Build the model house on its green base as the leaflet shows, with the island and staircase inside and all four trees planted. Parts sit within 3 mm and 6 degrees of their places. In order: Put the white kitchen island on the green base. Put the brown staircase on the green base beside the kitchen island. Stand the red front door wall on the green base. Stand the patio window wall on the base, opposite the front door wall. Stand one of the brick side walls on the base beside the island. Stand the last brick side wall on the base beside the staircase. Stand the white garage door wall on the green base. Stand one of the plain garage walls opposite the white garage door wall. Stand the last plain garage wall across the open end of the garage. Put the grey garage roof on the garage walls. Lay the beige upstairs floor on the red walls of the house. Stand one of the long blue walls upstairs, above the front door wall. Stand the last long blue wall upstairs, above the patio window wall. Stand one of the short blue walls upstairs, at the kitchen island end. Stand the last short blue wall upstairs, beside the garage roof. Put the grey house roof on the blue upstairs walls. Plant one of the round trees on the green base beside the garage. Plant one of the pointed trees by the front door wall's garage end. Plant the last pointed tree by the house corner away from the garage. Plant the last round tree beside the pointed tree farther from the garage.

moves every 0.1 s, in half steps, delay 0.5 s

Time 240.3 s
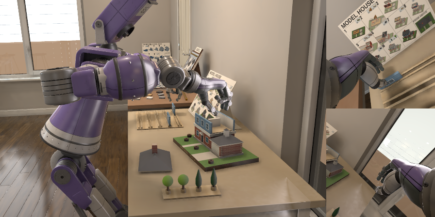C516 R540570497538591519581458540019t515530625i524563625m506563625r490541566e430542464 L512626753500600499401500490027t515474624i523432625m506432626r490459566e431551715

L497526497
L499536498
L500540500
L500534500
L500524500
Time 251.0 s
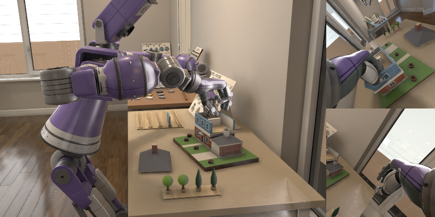C516 R540570497538591519581458540019t515530625i524563625m506563625r490541566e430542464 L548615638498600496480504598005t515464624i524443625m506445626r490459562e483555696

hold
Lt500497500
L501500502
Lt500498499i500500499
L500502500t500499499i499500500m500501500
Lt500500499i500499500m500499500
Lt500501500i500499500m500498500
Lm500499500
Lt500501500i500499500m500499500
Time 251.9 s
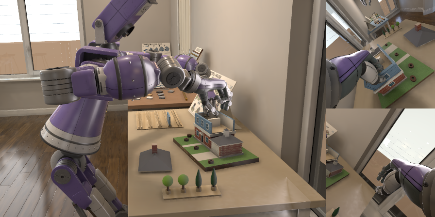C516 R540570497538591519581458540019t515530625i524563625m506563625r490541566e430542464 L548615638498600496480504598005t515464625i524443625m506445626r490459562e483555697

Lt500503500i500497500m500497500
Lt500502500i500498501m500495500r500500501
Lr500500503
Lm500498499
L500496500
L500486500r500500501
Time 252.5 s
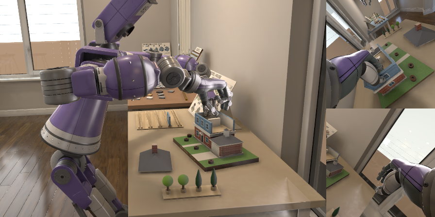C516 R540570497538591519581458540019t515530625i524563625m506563625r490541566e430542464 L548616638498600496480504598008t515466624i524441625m506443626r490459562e483555697

L500470500e500482503
L500448500e498472504
L500436500e497472505
L500452500e495480504
L500480500e500492500
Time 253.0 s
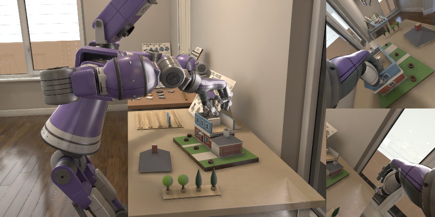C516 R540570497538591519581458540019t515530625i524563625m506563625r490541566e430542464 L548614638498600496480504598013t515468624i524439626m506439625r490459565e483555697

Le500496500
hold
hold
hold
hold
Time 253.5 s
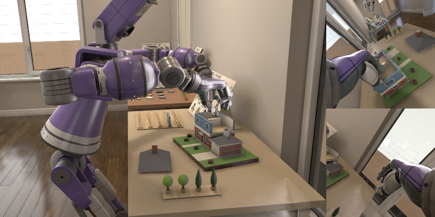C516 R540569497538591519581458540019t515530625i524563625m506563625r490541566e430542464 L548603638499600496480504598013t515468624i524439626m506439625r490459566e482549698

L485490520500516500500t500501500i500499499m500499500
L470480545500534500500t500502500i500497499m500497500
L455488568500550500500t500503500
L442502584502562499500i500497500
L437514590502566499500t500504500i500496500m500497500e480500514
L436520593503568500500
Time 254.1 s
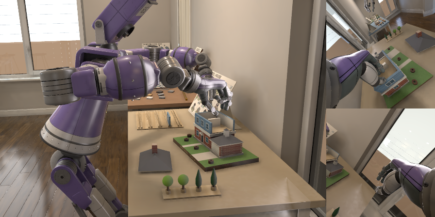C516 R540570497538591519581458540019t515530625i524563625m506563625r490541566e430542464 L548603638498600496480504598013t515468624i524439626m506439625r490459566e482549698

L434524593503570500500t500504500i500497500m500496500
L435530591503570500500
L437532590503568500500
L434538593503570500500e474502516
L434542593502570499500
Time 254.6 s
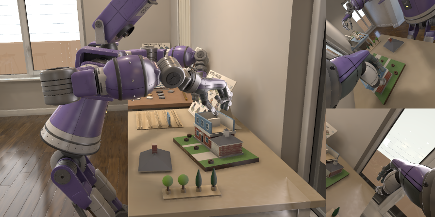C516 R540569497538591519581458540019t515530625i524563625m506563625r490541566e430542464 L533602659499600498533503594022t515472624i524434625m506435625r490459566e476550702

L437546590502568499500
L442552584503562500500
L450556569501552502500
L467552548501536502500
L480544526503520500500
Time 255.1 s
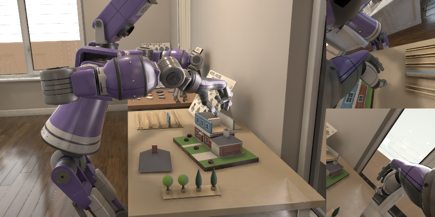C516 R540570497538591519581458540019t515530625i524563625m506563625r490541566e430542464 L518610681499600499580501560028t515475624i524432625m506432625r490459566e470551705

L493524511502508499500
hold
L500500500
hold
hold
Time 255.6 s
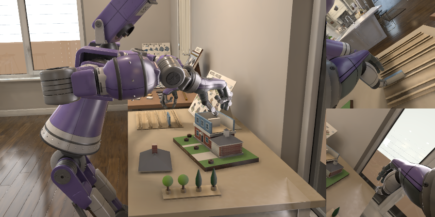C516 R540570497538591519581458540019t515530625i524563625m506563625r490541566e430542464 L504623701500600499599500514028t515475624i524432625m506432625r490459566e461554709

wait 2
L500512500
L502526499
L502536499
L500540500e513508494
L500534500
L501522502
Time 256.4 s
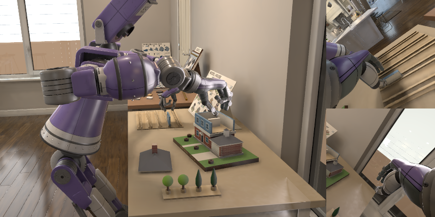C516 R540570497538591519581458540019t515530625i524563625m506563625r490541566e430542464 L503626702500600500599500510028t515475624i524432625m506432625r490459566e461555709

hold
hold
L500500500
Lt500494500i500503500m500504500
hold
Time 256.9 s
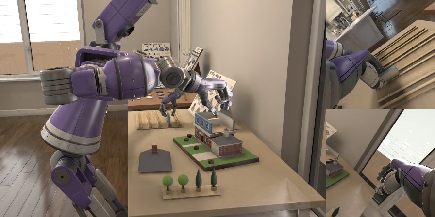C516 R540570497538591519581458540019t515530625i524563625m506563625r490541566e430542464 L503635702500600500599500510028t515475624i524432625m506432625r490459566e463557708

Lt500494500i500503500m500504500
Lt500495500i500504500m500504500
Lt500496500m500504500
Lt500496500i500504500m500504500
Lt500496500i500504500m500505500
Li500504500m500504500
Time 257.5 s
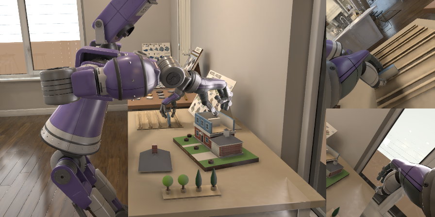C516 R540570497538591519581458540019t515530625i524563625m506563625r490541566e430542464 L503636702500600500599500510020t515470624i524435625m506435625r490459566e464558708

Li500504500m500503500
Lt500496499i500501500
Lt501491497i499502499m500503498r500500498
Lt501488496i499503499m500504498r500500497
Lt501491497
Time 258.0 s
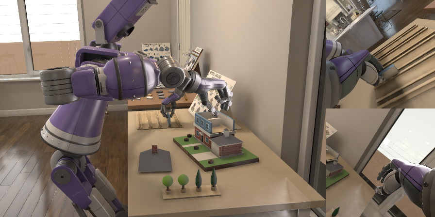C516 R540570497538591519581458540019t515530625i524563625m506563625r490541566e430542464 L503636702500600500599500510009t515464625i524440625m506440625r490459566e464558708

Li499504498m499505498r500500497
Lr500500497
Li500504499
Li500504499r500500497
L500496500t501490497m500505498
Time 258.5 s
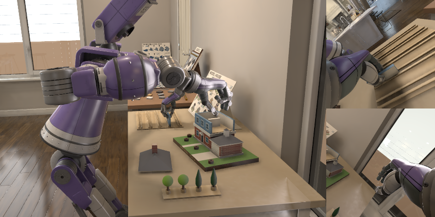C516 R540570497538591519581458540019t515530625i524563625m506563625r490541566e430542464 L503636702500600500599500510004t515461624i523442625m507442625r490459564e464558708

L500488500t501491497r500499497
L500468500
L500442500t500492497
L500426500r500499499
L499420498t500493498i499503499m500504498
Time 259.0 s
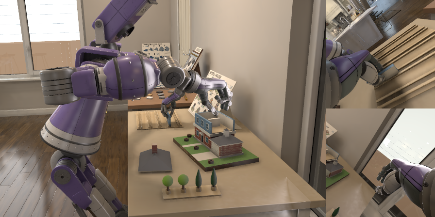C516 R540570497538591519581458540019t515530625i524563625m506563625r490541566e430542464 L503636702500600500599500510004t515461624i524442625m506443625r490459559e464558708

L499438498r500499499
L500472500
hold
hold
L500500500
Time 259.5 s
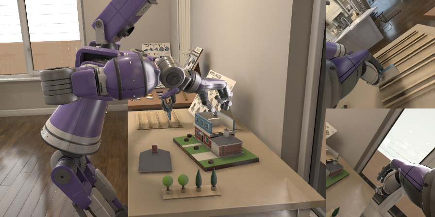C516 R540570497538591519581458540019t515530625i524563625m506563625r490541566e430542464 L503625702501600500599499510004t515462624i524442625m506443625r490458557e461554710

hold
hold
L517486473500484500500
L533474445500464500500
L548462420500448500500t500493498e539488484
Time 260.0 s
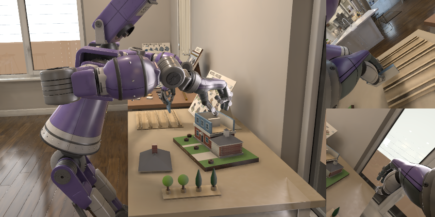C516 R540570497538591519581458540019t515530625i524563625m506563625r490541566e430542464 L503617702500600500599500510004t515462624i523442625m506443625r490457556e459552710

L554458405500440500500e542486482
L558454396500434500500e539490481
L558456396498432501500e535492482
L562456396499430498500e535490482
L561458394499430498500e529488484
L559460395499432498500e526488484
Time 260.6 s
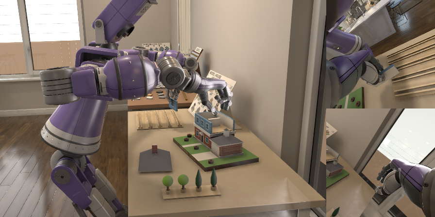C516 R540570497538591519581458540019t515530625i524563625m506563625r490541566e430542464 L512609686500600501590499544004t515462624i523442625m506443625r490457556e467550707

L559462395499430498500t500494498i500502499m500503499r500500501e527486483
L560464397499430498500e526484481
L561468394499430498500e531484478
L561472394499432498500e533480474
L562478393499430498500t500493498i499503499m499504498e536474468
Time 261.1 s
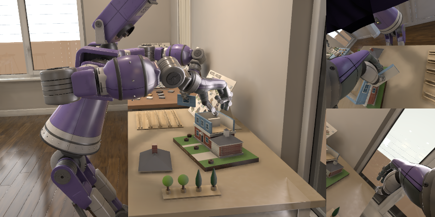C516 R540570497538591519581458540019t515530625i524563625m506563625r490541566e430542464 L527599660499600502550499586004t515462624i523442625m506443625r490457556e474548703

L561484394497430497500r500500499e540466460
L558498396499432498500
L555514403500438497500
L547534421500450497500t500492497i500504499
L531542449499466496500
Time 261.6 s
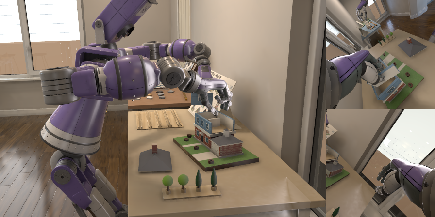C516 R540570497538591519581458540019t515530625i524563625m506563625r490541566e430542464 L546589629498600501481498598004t515462624i523442625m506443625r490457557e485541695

L514542479499484496500m500504498
L503528495
hold
hold
Lt501491497m500505498
